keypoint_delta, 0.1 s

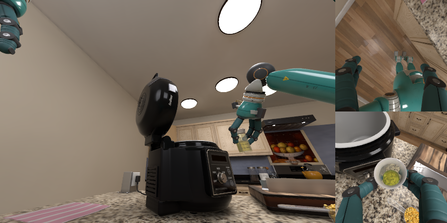R 282 -108 423, -7 71 70, 97 -11 21, 35, tips 0 -27 145, 12 25 146, -12 26 146. L -340 -190 82, 0 100 0, 90 0 43, 126, tips 0 75 145, 12 -74 147, -12 -74 147. Camera 1053, 0 -48 88, 100 0 0

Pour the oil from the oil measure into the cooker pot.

R496442514508503495476502497t500514496i500490497m500489497 L500500500
